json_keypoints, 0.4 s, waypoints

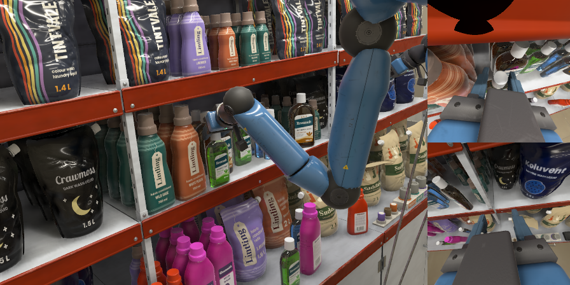R 546 -209 569, 72 35 -60, 44 -90 0, 57. L 434 463 514, 84 5 -53, 6 -100 0, 44. Base. Camera -627 782 810, 92 -27 -28, -31 -95 -8
{"right": {"points": [460.2, -251.5, 641.2, 529.2, -174.9, 568.8, 563.1, -243.5, 569.0]}, "left": {"points": [333.2, 456.8, 578.4, 436.4, 431.4, 514.3, 432.4, 495.2, 514.4]}, "base": [0.0, 0.0, 0.000]}

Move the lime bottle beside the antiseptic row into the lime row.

{"right": {"points": [460.0, -251.6, 641.2, 528.7, -174.9, 568.6, 562.7, -243.6, 568.7]}, "left": {"points": [334.0, 456.7, 577.6, 437.1, 442.9, 514.4, 434.5, 483.4, 514.4]}, "base": [0.5, -0.4, 0.000]}
